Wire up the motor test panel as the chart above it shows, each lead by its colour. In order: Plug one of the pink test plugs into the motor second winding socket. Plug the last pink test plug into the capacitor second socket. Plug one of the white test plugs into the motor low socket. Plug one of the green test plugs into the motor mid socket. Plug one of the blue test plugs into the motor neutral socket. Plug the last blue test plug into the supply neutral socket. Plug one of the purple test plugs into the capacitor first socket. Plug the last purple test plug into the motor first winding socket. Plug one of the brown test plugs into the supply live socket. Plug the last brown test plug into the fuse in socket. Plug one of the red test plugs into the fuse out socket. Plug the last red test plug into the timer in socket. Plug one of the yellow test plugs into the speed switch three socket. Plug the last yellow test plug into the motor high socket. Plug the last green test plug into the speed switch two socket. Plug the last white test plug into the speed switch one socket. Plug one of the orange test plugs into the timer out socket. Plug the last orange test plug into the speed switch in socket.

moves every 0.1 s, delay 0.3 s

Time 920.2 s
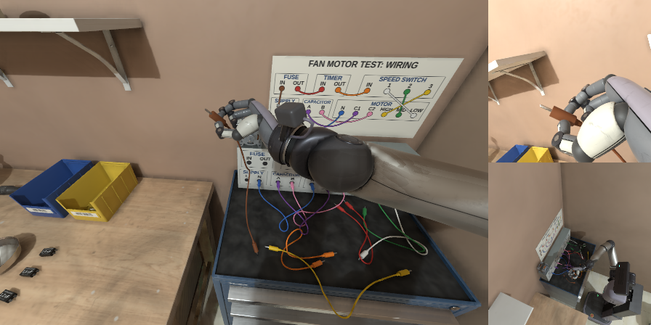C538 R488534324403520516510474596003t513528590i516547592m505538552r491536547e593543260 E506538

hold
hold
hold
R509496497
R521492495
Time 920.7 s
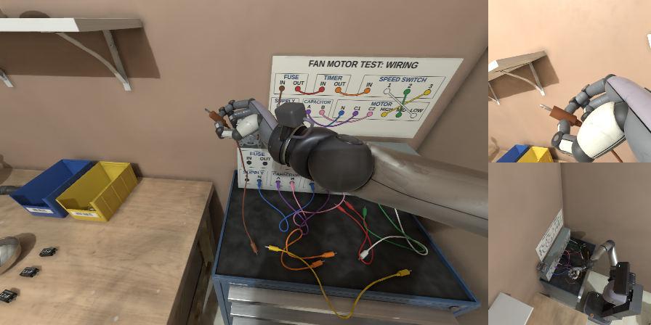C538 R488534324403520516510474596003t513528590i516547592m505538552r491536547e593543259 E506538

R531487493
R533483492
R528479494e501481459
R520476496e498483469
R510476499e498490484
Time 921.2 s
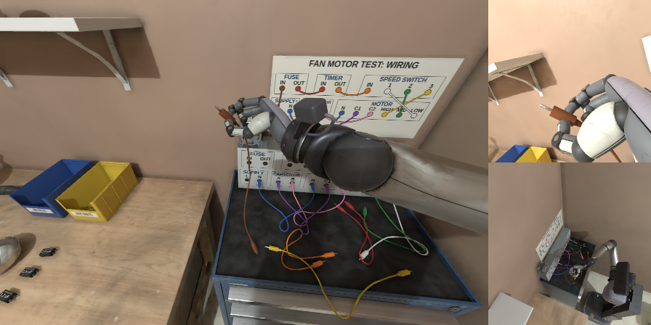C538 R496532323403521516510474596003t514528590i516547592m505538552r491536547e596541250 E506538

R504481500
R501490501
R500500502e503505504
R501512504e505509505
R503523506e508514507
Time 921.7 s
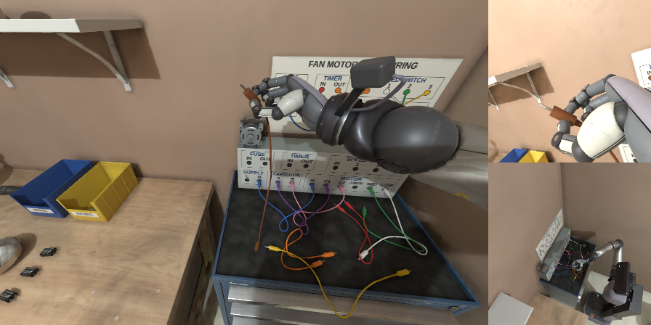C538 R503523321403520516510474596003t514528590i516547592m505538552r491536547e596538243 E506538

R507531509e511522509
R509534511e513528512
R507526509e510524510
R503514505e506514506
hold
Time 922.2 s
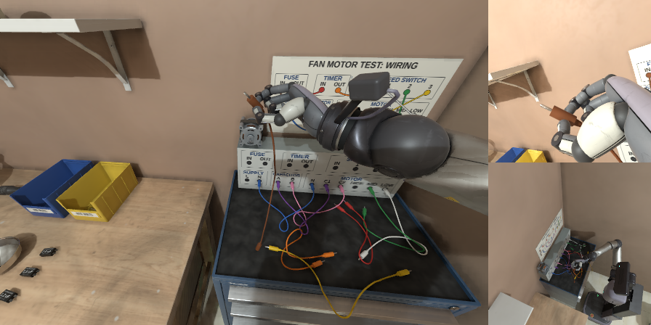C538 R504529323403521516510474596003t514528590i516547592m505538552r491536547e598542245 E506538

R498501499
hold
hold
hold
hold
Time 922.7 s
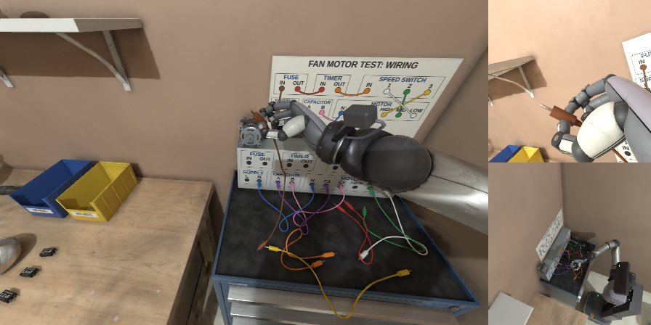C538 R506536325403521516510474596003t514528590i516547592m505538552r491536547e600548248 E506538

hold
R494487498
R490475496e493488501
R488467495e492487504
R487467496e492489506
